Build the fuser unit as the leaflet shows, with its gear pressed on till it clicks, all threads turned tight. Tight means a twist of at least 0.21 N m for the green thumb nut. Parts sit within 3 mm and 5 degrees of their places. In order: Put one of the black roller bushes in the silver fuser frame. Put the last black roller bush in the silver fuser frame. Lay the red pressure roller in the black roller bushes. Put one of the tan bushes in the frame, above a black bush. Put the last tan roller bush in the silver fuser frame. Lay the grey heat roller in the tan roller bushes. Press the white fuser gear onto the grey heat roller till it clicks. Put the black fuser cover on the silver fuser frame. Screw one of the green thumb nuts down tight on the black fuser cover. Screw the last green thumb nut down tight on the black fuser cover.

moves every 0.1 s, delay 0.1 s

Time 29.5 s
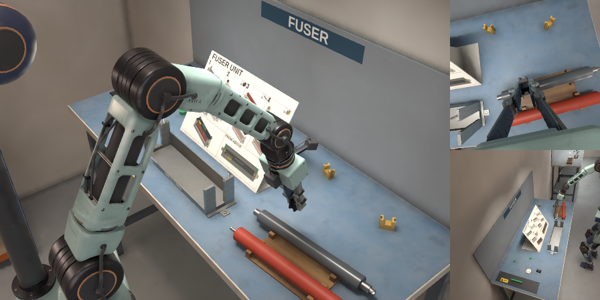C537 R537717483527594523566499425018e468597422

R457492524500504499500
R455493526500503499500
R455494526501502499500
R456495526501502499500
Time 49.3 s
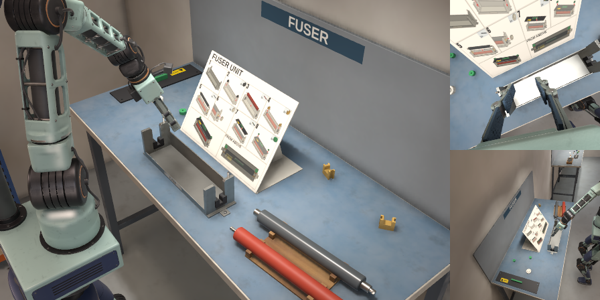C537 R457710563537591517541500409055e406592486

R536499462499514501500
R535500463499514500500
R534502462499514500500
R534502461500515501500
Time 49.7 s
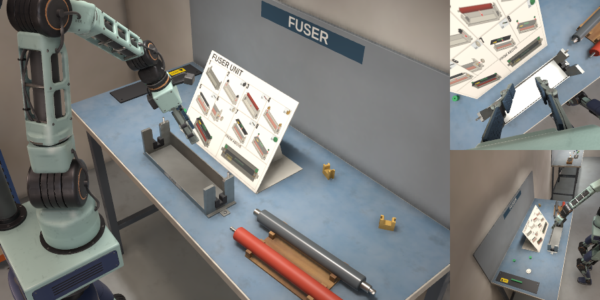C537 R473709546539592508521500402055e410590481

R534503460500515501500
R533504460499515500500
R532505459499515500500
R531505458500515501500
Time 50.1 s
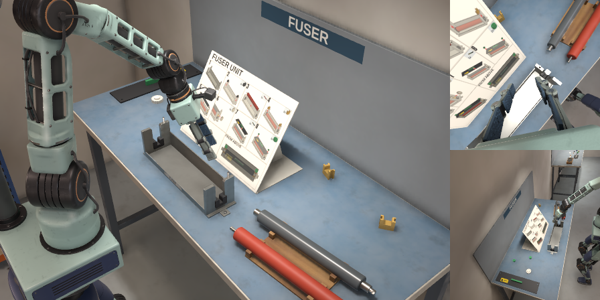C537 R487711528538592499499500400055e414590479

R530505459500515501500
R530506458499515501500
R528507458499514500500
R527507457500515500500
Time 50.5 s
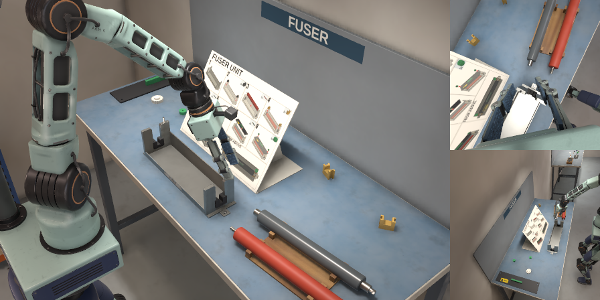C537 R500713509535593491476499403055e419591480

R527508457500515500500
R527508457500514500500
R525510456500514501500
R524510455500514501500
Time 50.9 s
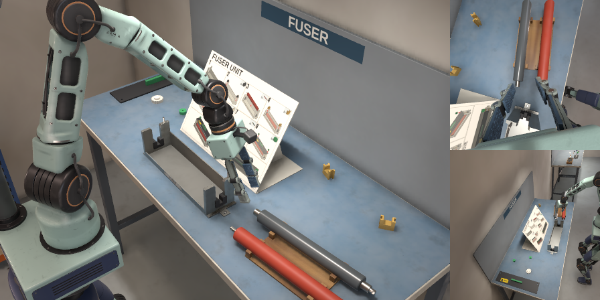C537 R512717490532593483455499411055e426593483

R523512456500513500500
R521513456500512500500
R519516458500512500500
R517517464500510500500
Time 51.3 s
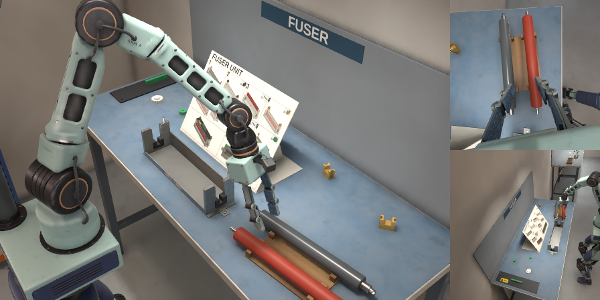C537 R521722470526594478437499422055e438597484

R512516474500507500500
R507514483500504500500
R503508493
hold
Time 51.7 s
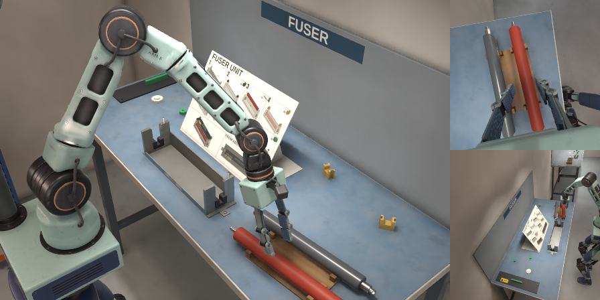C537 R526729458522594476429499430055e448602484

hold
hold
R501509498499501499500
R503518495
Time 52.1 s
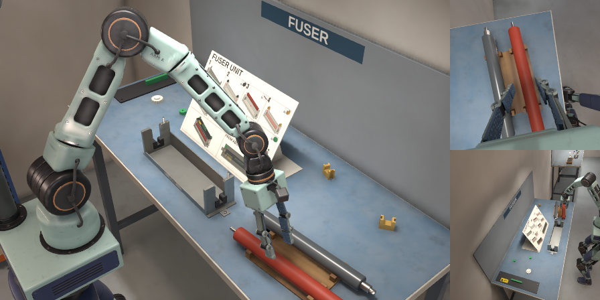C537 R527730457523594475429499430055e449602484

R505521494
R505520494
R505519495
R505518495
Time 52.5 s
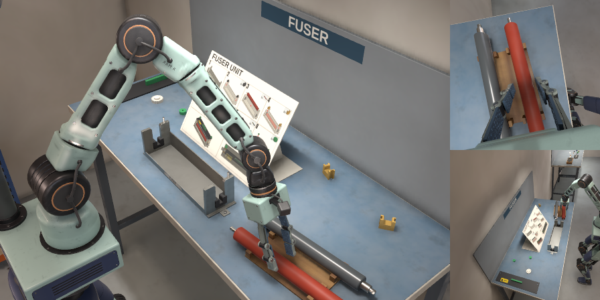C537 R529739454523594474428499431055e455607486

R503514497
R502509498
R501504499
hold
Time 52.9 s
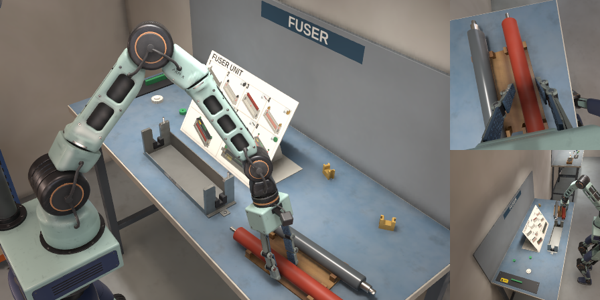C537 R530745453523594475428499431055e460611485

hold
R500500500500500500476
hold
hold
hold
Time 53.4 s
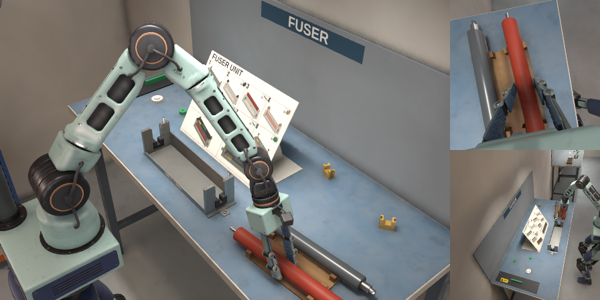C537 R530745453523594475428499431041e460611485

hold
hold
hold
hold
R500488500
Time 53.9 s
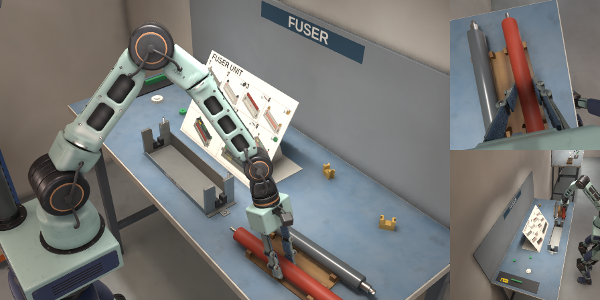C537 R530745453523594475428499431039e460611485

R499476501500499500500
R496466506500492501500
R491463512500483502500
R486467520499476503500
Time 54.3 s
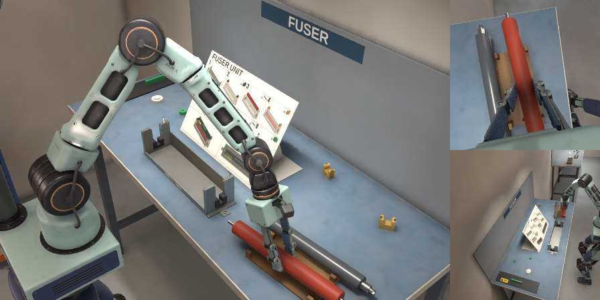C537 R529737454523594476432498427039e455606483

R481474525499472503500
R480479529499471503500
R481482527499472503500
R481484527499471502500
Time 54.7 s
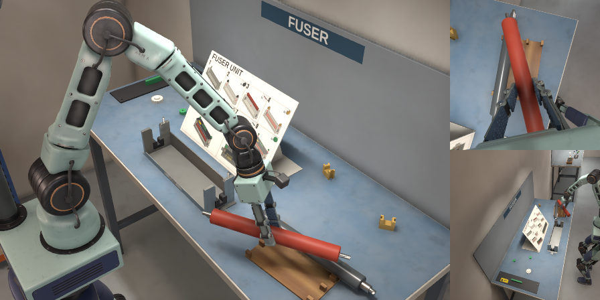C537 R522725465527595486467495406039e441596474

R481486526499471501500
R481487526499472501500
R482487526499471501500
R482488525499472500500
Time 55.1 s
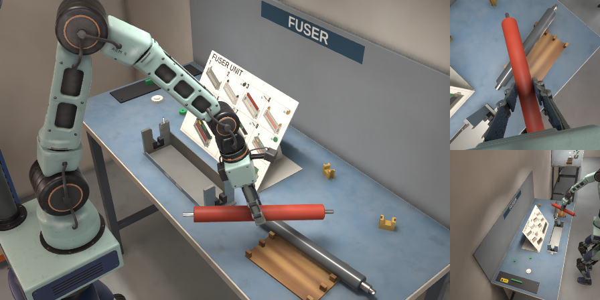C537 R514719477529596497512493401039e431591467

R482489525499471499500
R482490525499471499500
R482490525499471499500
R482490525499471498500
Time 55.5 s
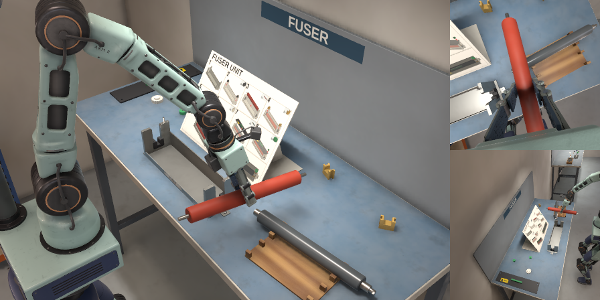C537 R506715488528596509554492416039e424589463

R482490525500471497500
R481491524500471497500
R481492525500471497500
R481492526500471496500
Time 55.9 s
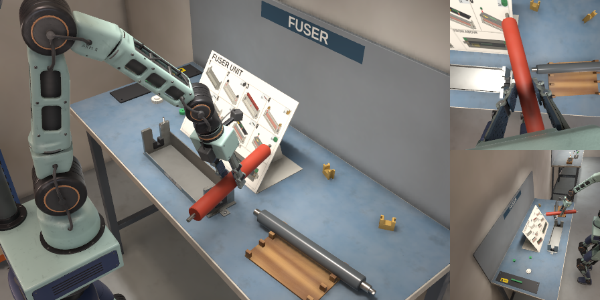C537 R498711499525595520585489448039e419587461

R481492526500471496500
R480492526501471495500
R480493526501472495500
R479494527501472495500
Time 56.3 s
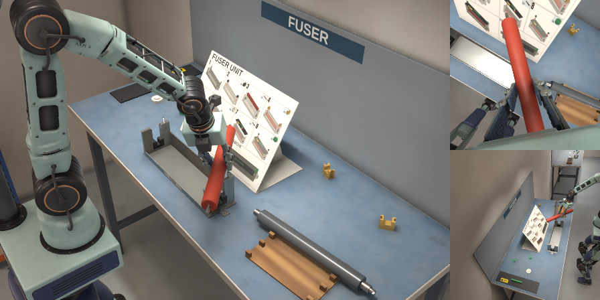C537 R490709511519593531598483490039e416587460

R478494530501471495500
R476496532502473496500
R472498537502476497500
R468502543501479498500
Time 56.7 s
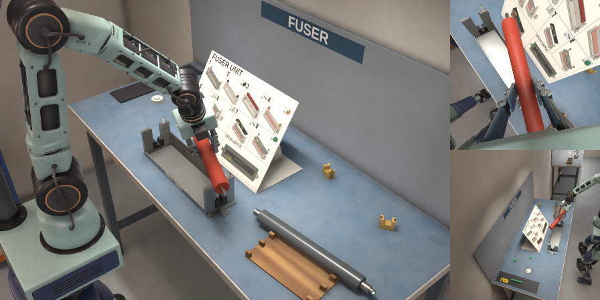C537 R481707524510592539592477532039e415587461

R466508545501483499500
R472518537501488500500
R480524526501492500500
R490521513501496501500
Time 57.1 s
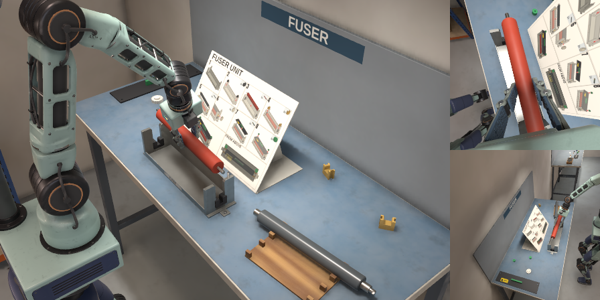C537 R467712543501591541580475555039e421588467

R497515503
R500507499500500500500
hold
hold
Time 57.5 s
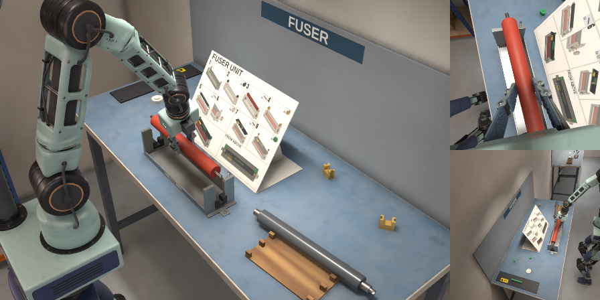C537 R465719546499591541577475558039e428590472

hold
hold
hold
R501498498
hold
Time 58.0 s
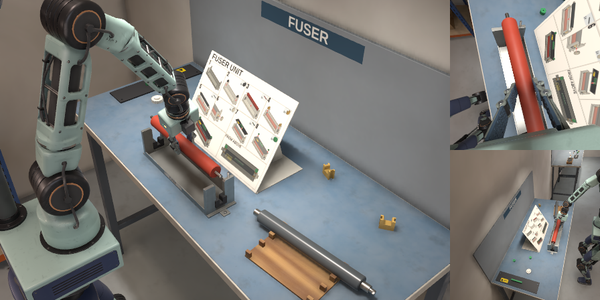C537 R465719546499591541577475558039e428590472

R500498499
hold
hold
R500508500501500500500
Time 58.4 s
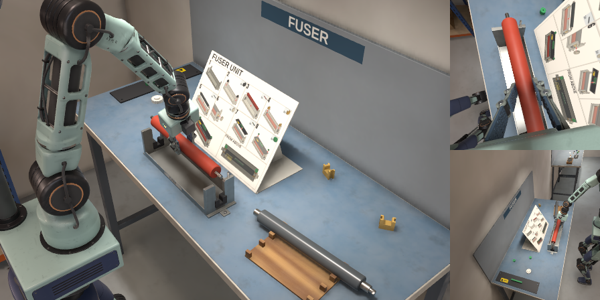C537 R465719546499591541578475558039e428590472

R500517500
R500523500
R500524499
R500523499
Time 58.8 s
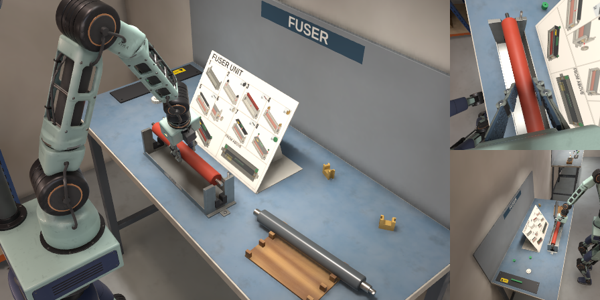C537 R465728546499591542578475558039e434593474

R500521499
R499517499
R499512499
R500508499
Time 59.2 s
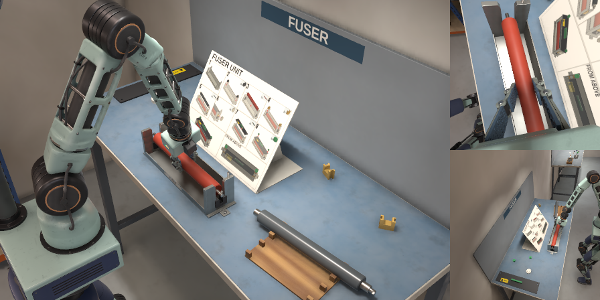C537 R465737546499591542578474558039e444598476

R500507499
R500507500
R500506500
R500505499
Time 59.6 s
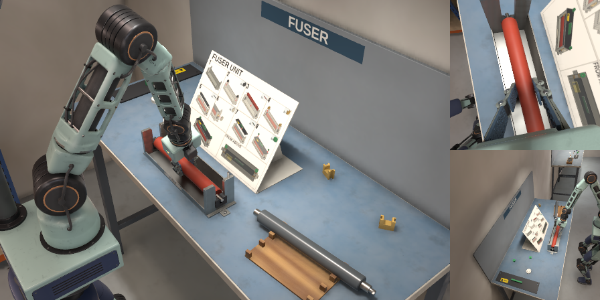C537 R465741546499591542578474558039e450601476

R499503499
R500501499
hold
hold
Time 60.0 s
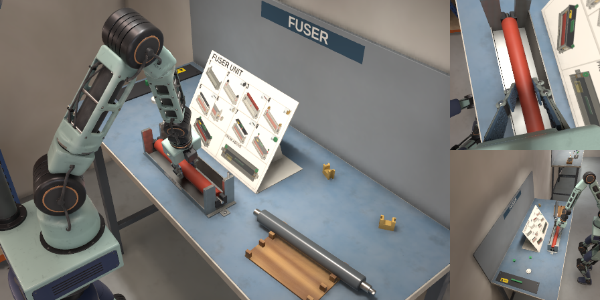C537 R465743546499591542577474558039e453602476

R500498500
hold
hold
hold
R500500500500500500510
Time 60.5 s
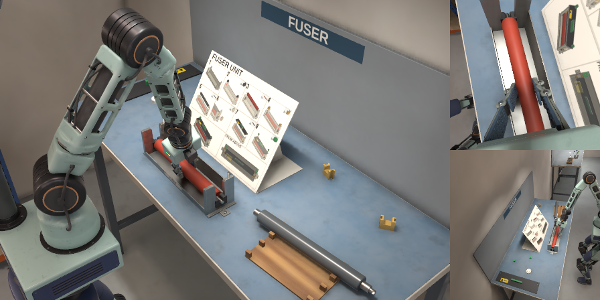C537 R465743546499591542578475558039e453602476

hold
hold
R500500499
hold
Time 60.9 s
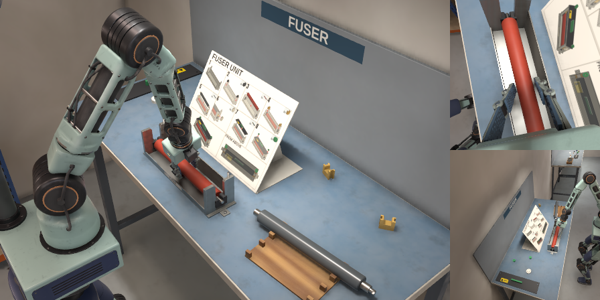C537 R465743547499591542577474558049e453602476

hold
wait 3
R499500501
hold
hold
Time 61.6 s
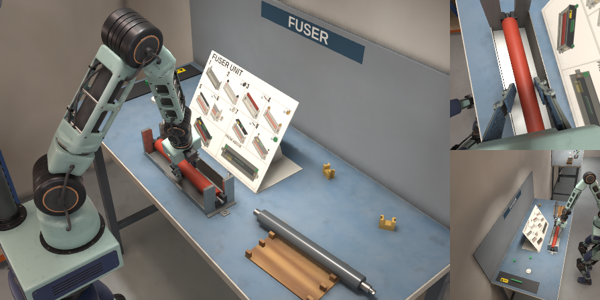C537 R465743546499591542578475558049e453602476

hold
R500490497
R500478494500501500488
R501469492500503500500
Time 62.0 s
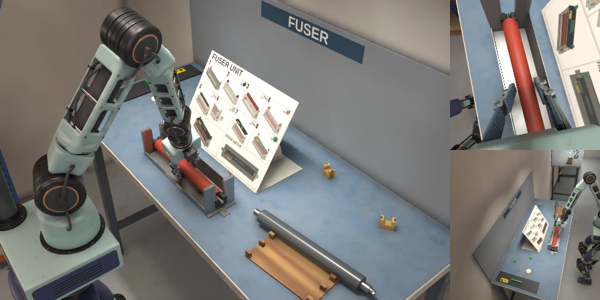C537 R465741546498591542578475558049e451601476

R505466491499506501500
R518465487499514502500
R531465483499522503500
R541471481498527503500
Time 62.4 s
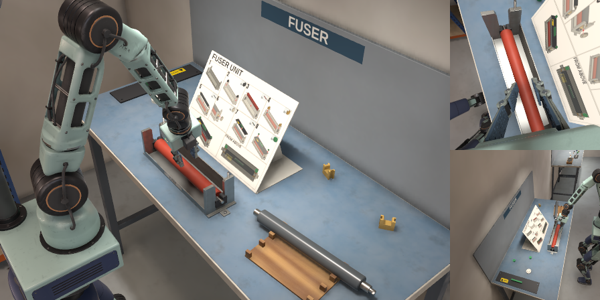C537 R468727541502591541584476548037e433592472

R546479481498529503500
R549486481499529503500
R549490481499529503500
R549492482500529503500
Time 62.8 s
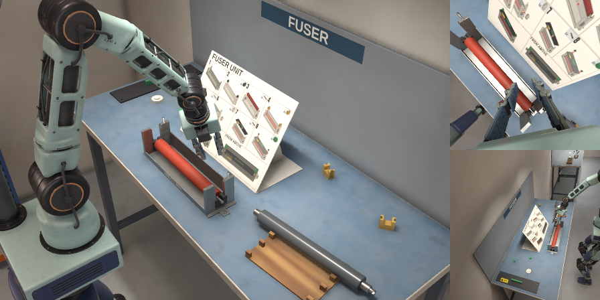C537 R487716533514592536598481510037e427590470

R549494483500529503500
R550496482500529502500
R550497483501529502500
R551498483501529501500
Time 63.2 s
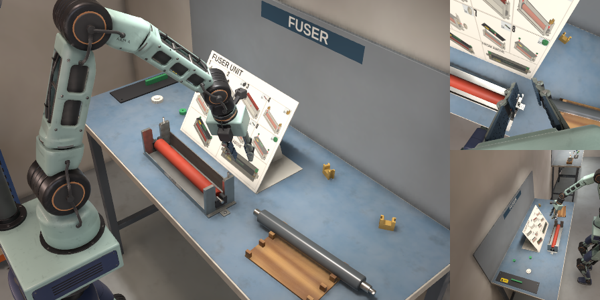C537 R510714524524593527593486466037e432592474

R552499482501529501500
R554501482502530501500e520516525
R553502482502529500500
R554503482502528499500
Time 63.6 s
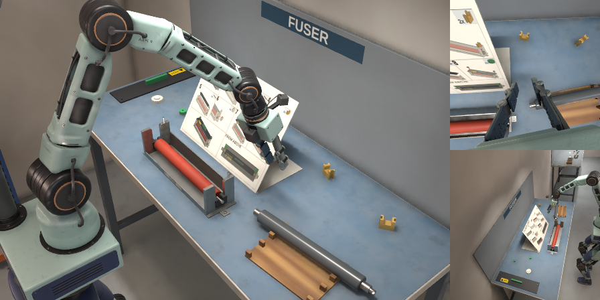C537 R533713516531594516569489428037e441598483

R556505481502529499500
R558507481503529499500
R558509481503528498500
R557511480503527497500
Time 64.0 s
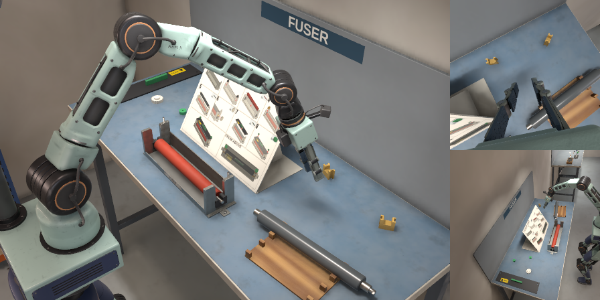C537 R557715507535593504532492406037e454610493

R557514481503525497500
R556519481503524496500
R553523482503522496500
R543525486503519496500
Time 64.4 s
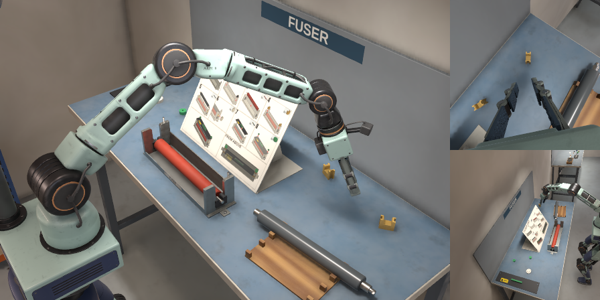C537 R582721498538592493493495400037e472631498

R532525489502514497500
R520520494502509497500
R511515497502505498500
R504507499
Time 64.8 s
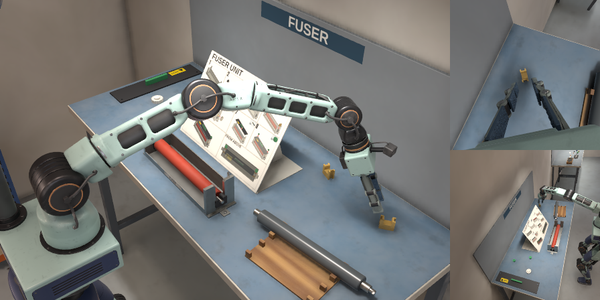C537 R597732493539591486470498405037e484651494

hold
hold
hold
hold
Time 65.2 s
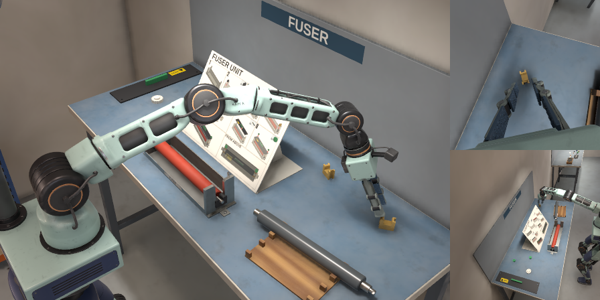C537 R598734492539591487469500405037e484652494

hold
R501499500
hold
hold
hold
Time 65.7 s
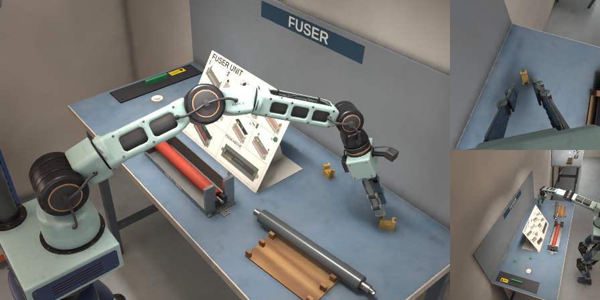C537 R598733492540591487469500405037e484652494

R503507499
R506515498499501500500
R507519497
R507517498
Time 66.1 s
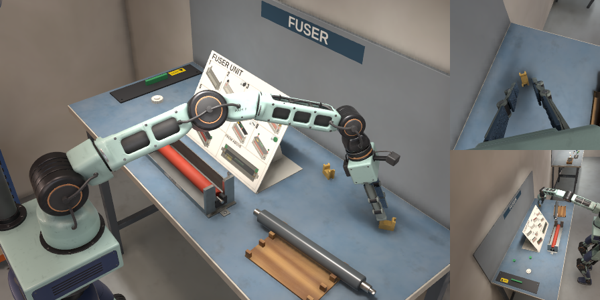C537 R600738492539591485468499405037e486656493

R507515498
R507515498
R505512499
R503508499
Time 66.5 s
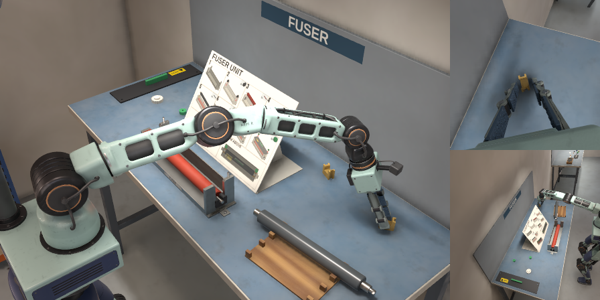C537 R603744491539591485468499405037e489665489

R502504500
hold
hold
R500500500500499500473
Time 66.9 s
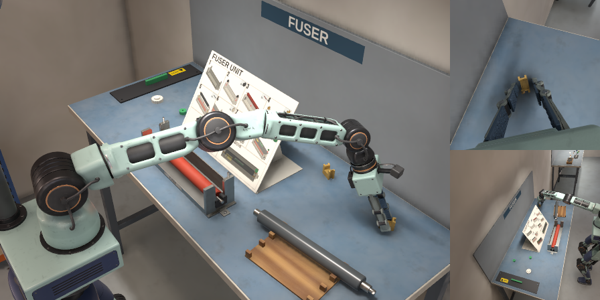C537 R603746490539591485468499405037e490667488

hold
hold
hold
hold
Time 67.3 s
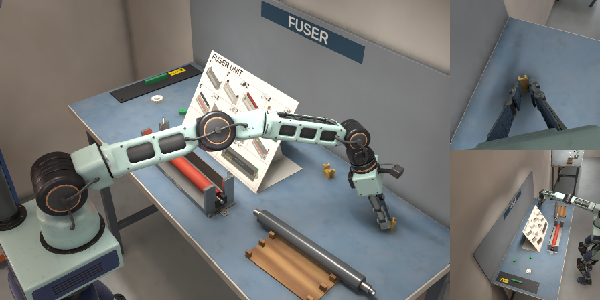C537 R603746490539591486469499405019e490667488

hold
hold
hold
R496487501
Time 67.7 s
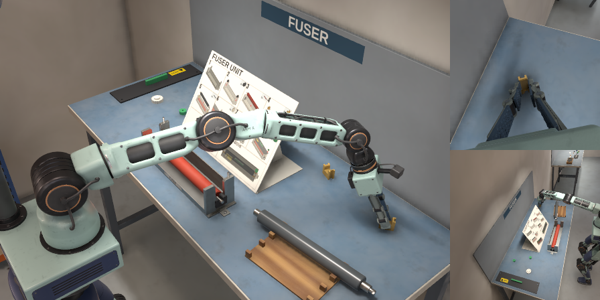C537 R603746490539591486469499405018e490667488

R491476503
R478471507
R466476509500499500500e470449530
R457478513500498500500
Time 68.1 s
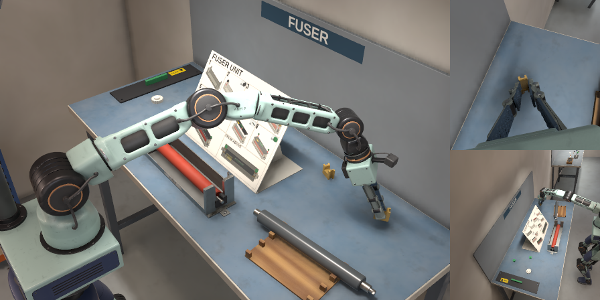C537 R597737493540591487469499405018e485655493

R453481515499498501500
R452484515499498502500
R452486515499497501500
R452487516499496501500
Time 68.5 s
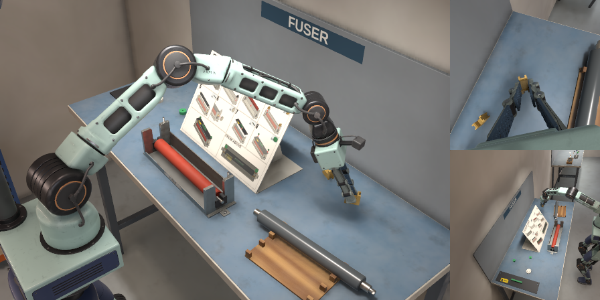C537 R576728500541591488473500404018e469633504

R452487518500496501500
R453488518500497501500
R453488518499496501500
R454489519499495501500
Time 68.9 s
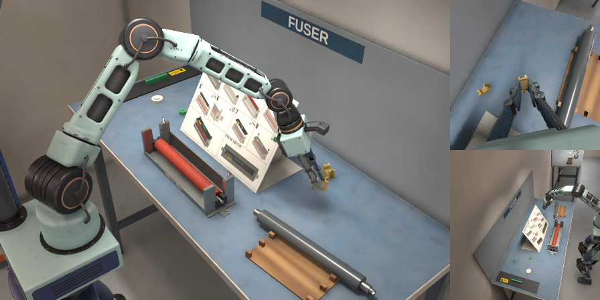C537 R555723508542590491480499402018e451618508

R453489520500495501500
R453490521500495501500
R454490521499494501500e463484499
R455491522499493501500e463485497
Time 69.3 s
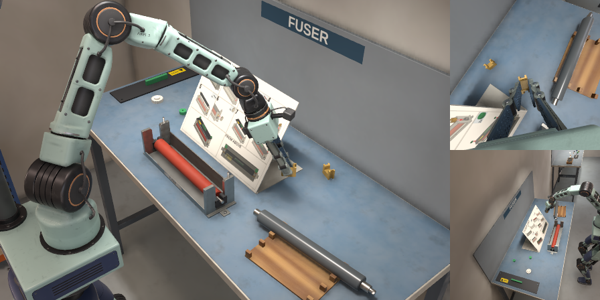C537 R535718518542591494488499401018e434608507

R455491523500493501500e465486494
R455491523500493501500
R454491524500492500500
R454491524500491500500
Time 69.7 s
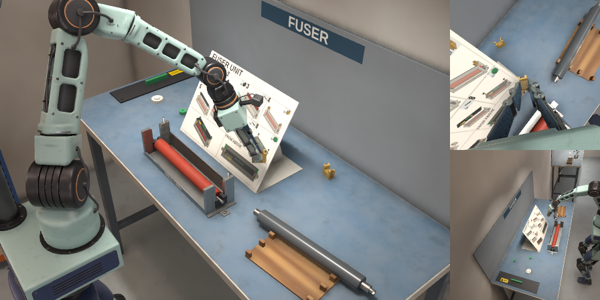C537 R515713528542591499500499400018e418602505

R454492525499491501500
R455493526499491501500
R456493526500490500500
R455493526500490500500
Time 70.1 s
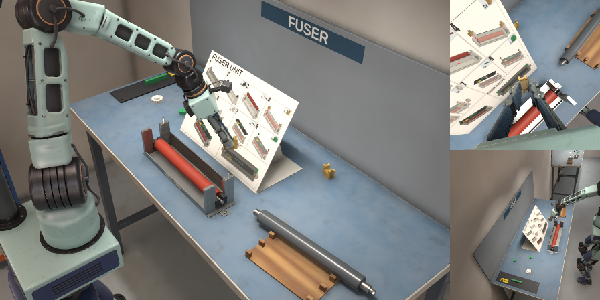C537 R495710540542591505514499401018e404597499

R455494527500490501500
R457495528500489501500
R457496528500488500500
R457497529500489500500
